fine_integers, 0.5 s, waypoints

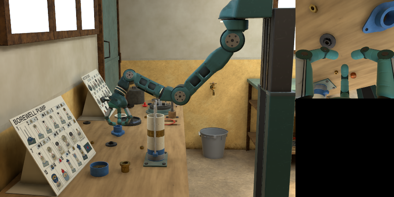R 610 -37 86, -1 -1 -100, -82 -58 1, 33, tips 0 -25 136, 21 12 136, -21 12 136. Base. Camera 335 1666 565, 8 -98 -20, -100 -7 -2
60977,-3674,8570,27822,-14383,-92,3272,0,-2464,13642,2139,1235,13649,-2134,1232,13648,0,0,0

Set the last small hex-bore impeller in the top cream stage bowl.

63495,571,7394,28450,-13283,-23,3311,0,-2492,13668,2148,1267,13662,-2145,1265,13662,13,0,2
